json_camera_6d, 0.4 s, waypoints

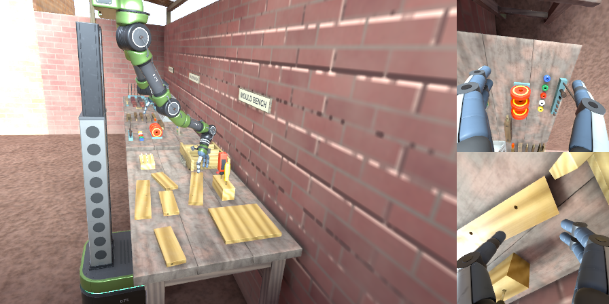R -163 98 1797, -9 95 31, 31 -27 91, 89, tips 0 -54 145, 12 52 146, -12 52 146. L -608 -325 2368, -8 95 31, -94 3 -35, 126, tips 0 75 145, 12 -74 147, -12 -74 147. Base. Camera 745, 8 -95 -31
{"right": {"position": [-0.163, 0.098, 1.797], "rotation": [-0.946, -0.177, 0.273, 0.314, -0.274, 0.909], "gripper": 0.089, "thumb": [0.000, -0.054, 0.145], "index": [0.012, 0.052, 0.146], "middle": [-0.012, 0.052, 0.146]}, "left": {"position": [-0.608, -0.325, 2.368], "rotation": [0.339, 0.321, -0.884, -0.937, 0.033, -0.347], "gripper": 0.126, "thumb": [0.000, 0.075, 0.145], "index": [0.012, -0.074, 0.147], "middle": [-0.012, -0.074, 0.147]}, "base": [0.000, 0.000, 0.000]}

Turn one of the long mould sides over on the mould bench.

{"right": {"position": [-0.173, 0.122, 1.768], "rotation": [-0.982, -0.020, -0.186, -0.170, -0.321, 0.932], "gripper": 0.090, "thumb": [0.000, -0.054, 0.145], "index": [0.012, 0.053, 0.146], "middle": [-0.012, 0.053, 0.146]}, "left": {"position": [-0.609, -0.325, 2.368], "rotation": [0.339, 0.322, -0.884, -0.937, 0.034, -0.347], "gripper": 0.126, "thumb": [0.000, 0.075, 0.145], "index": [0.012, -0.074, 0.147], "middle": [-0.012, -0.074, 0.147]}, "base": [0.000, 0.000, 0.000]}
